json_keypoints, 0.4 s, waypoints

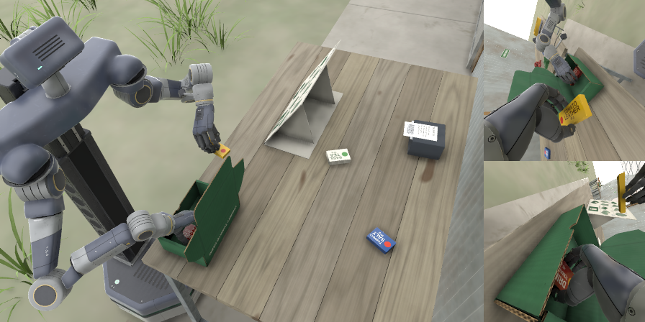R 413 -47 842, 42 1 -91, -1 100 0, 56, tips 15 12 124, 21 83 125, 4 83 125, -13 77 122, -28 79 110. L 369 207 1011, 44 1 -90, -2 100 0, 37, tips 16 -20 124, 21 -71 125, 4 -71 126, -12 -66 122, -27 -68 109. Base. Camera 899 -481 1922, -34 55 -76, 89 44 -9
{"right": {"points": [362.5, -48.0, 950.5, 413.7, -85.2, 841.7, 412.6, -9.3, 841.7], "thumb": [15.1, 12.1, 124.3], "index": [21.0, 82.9, 125.4], "middle": [4.2, 83.0, 125.4], "ring": [-12.7, 77.1, 122.1], "little": [-27.6, 79.3, 109.6]}, "left": {"points": [315.7, 206.5, 1119.0, 368.1, 235.5, 1011.2, 369.1, 178.9, 1011.4], "thumb": [15.5, -19.7, 124.5], "index": [21.2, -71.1, 125.5], "middle": [4.4, -71.5, 125.5], "ring": [-12.2, -66.2, 121.7], "little": [-27.1, -67.7, 109.3]}, "base": [0.0, 0.0, 0.000]}

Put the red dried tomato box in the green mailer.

{"right": {"points": [362.6, -48.0, 950.2, 413.9, -93.4, 841.5, 412.7, -1.2, 841.5], "thumb": [15.1, 2.8, 124.3], "index": [21.0, 90.3, 125.3], "middle": [4.2, 90.1, 125.3], "ring": [-12.7, 90.1, 122.1], "little": [-27.7, 90.3, 108.6]}, "left": {"points": [315.8, 206.5, 1119.2, 368.2, 227.9, 1011.4, 369.0, 186.4, 1011.5], "thumb": [16.5, -31.8, 122.4], "index": [20.3, -62.7, 123.6], "middle": [4.6, -68.5, 124.9], "ring": [-12.2, -66.1, 121.7], "little": [-27.1, -67.6, 109.3]}, "base": [0.0, 0.1, 0.000]}
